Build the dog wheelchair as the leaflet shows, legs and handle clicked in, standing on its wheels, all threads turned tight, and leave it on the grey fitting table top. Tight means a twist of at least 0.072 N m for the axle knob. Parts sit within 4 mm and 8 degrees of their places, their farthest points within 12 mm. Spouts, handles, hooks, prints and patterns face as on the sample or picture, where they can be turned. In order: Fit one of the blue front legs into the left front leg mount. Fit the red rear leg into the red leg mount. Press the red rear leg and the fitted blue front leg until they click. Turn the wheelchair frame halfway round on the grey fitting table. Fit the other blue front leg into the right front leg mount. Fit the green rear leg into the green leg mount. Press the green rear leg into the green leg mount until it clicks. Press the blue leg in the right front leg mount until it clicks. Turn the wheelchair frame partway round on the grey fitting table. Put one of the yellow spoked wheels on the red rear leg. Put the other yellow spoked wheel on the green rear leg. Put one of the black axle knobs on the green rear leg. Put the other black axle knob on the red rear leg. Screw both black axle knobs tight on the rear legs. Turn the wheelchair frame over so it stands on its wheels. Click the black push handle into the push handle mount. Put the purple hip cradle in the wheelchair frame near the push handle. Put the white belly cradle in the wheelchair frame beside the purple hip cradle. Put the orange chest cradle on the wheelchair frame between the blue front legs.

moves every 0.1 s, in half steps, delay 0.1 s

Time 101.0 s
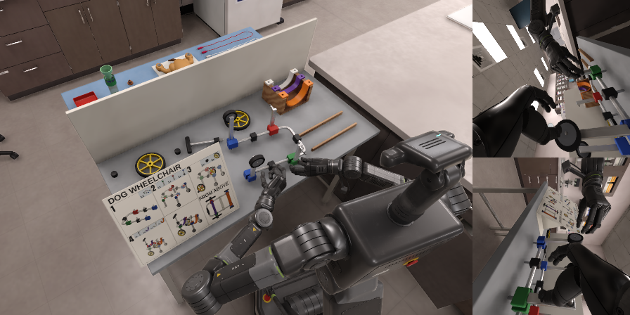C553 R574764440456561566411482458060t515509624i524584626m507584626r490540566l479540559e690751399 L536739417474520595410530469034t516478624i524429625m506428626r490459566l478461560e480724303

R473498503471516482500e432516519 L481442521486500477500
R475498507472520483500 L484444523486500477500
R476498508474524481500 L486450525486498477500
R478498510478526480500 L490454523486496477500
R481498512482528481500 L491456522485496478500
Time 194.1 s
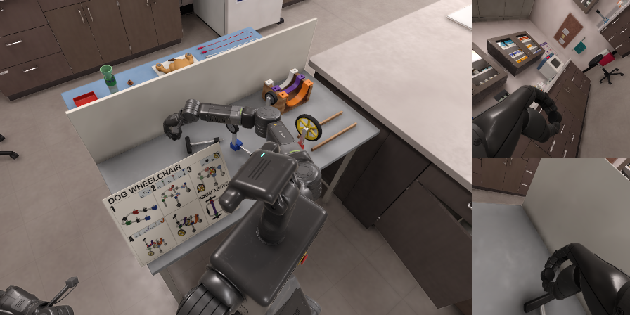C553 R435758478500600500410500544019t514528624i525563626m506562625r490542556l478542551e534705449 L338752304443582510575556464021t514471624i524436625m506435625r490457556l478458551e433721230

R501392501 L545446468e523440454
R501390501 L545448468e534466460
R503392500e493448505 L544450467e542490465
R501396499e490448502 L538454470
R503404500 L531460474
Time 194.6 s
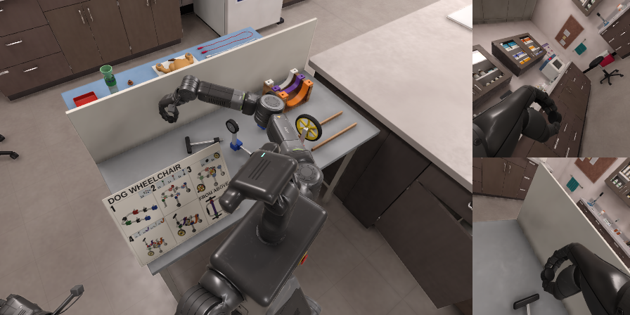C553 R435729478500600500410500544019t514528624i524563626m507562625r490543556l478542551e534693451 L349738295444582511575556464021t514471624i524436625m506435625r490457556l478458551e441709219

R503428500 L523470480
R501452501t503515496 L515480487
R501476501 L508490494t502487497m500508497
hold
hold
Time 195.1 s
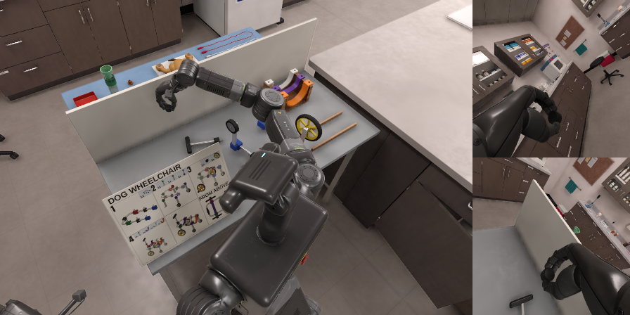C553 R435715478500600500410500544019t515528624i524563626m507562625r490543556l478542551e532685451 L353733292444582510575556464021t515471624i524436625m506436625r490457556l478458551e447711215

L501496501
hold
hold
L504496501
hold
hold
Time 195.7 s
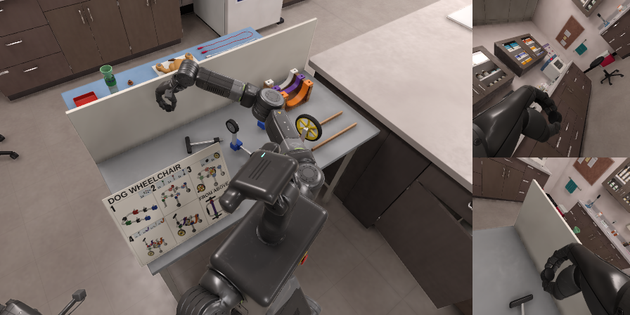C553 R435715478500600500410500544019t515528624i524563626m507562625r490543556l478542551e532685451 L353733292444582510575556464021t515472624i524436625m506436625r490457556l478458551e447711215

L503496500
Lt500486496m500507497
hold
B499498499
Rt504516496m499495499 B497493498
B494486495
B490478492
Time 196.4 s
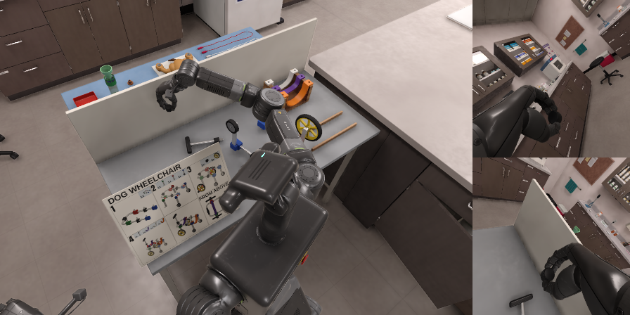C553 R436715478500600500410500544019t515528624i524563626m506562625r490543556l478542551e533686451 L354733292444582511575556464021t515472624i524436625m506436625r490457556l478458551e448711216

B486471489
Ri498489496m500496498 B483464487
B481457485
R503498500 B478452483
B476447481
